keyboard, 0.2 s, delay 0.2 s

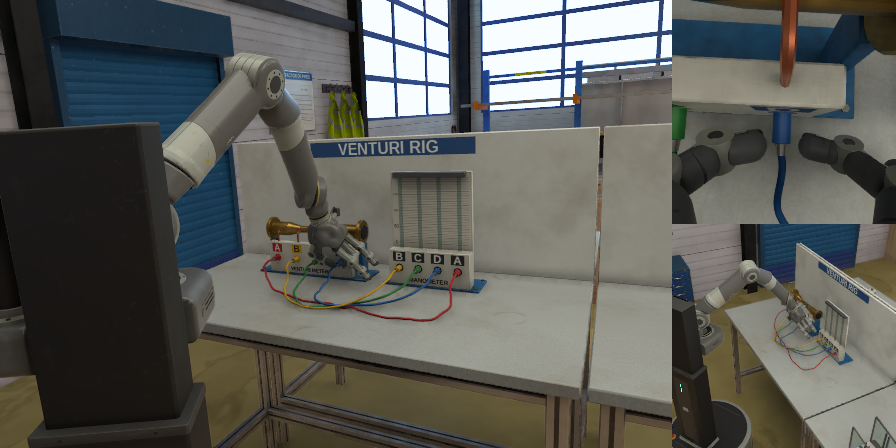R -19 428 1476, 23 88 42, 88 0 -48, 24, tips 0 -26 157, 30 105 171, 0 22 160, -30 105 171. Base. Camera 479, -1 20 98, 100 6 0

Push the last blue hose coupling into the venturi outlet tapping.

> a2 r9 s4 z2 index 0 4 -3 ring 0 3 -3
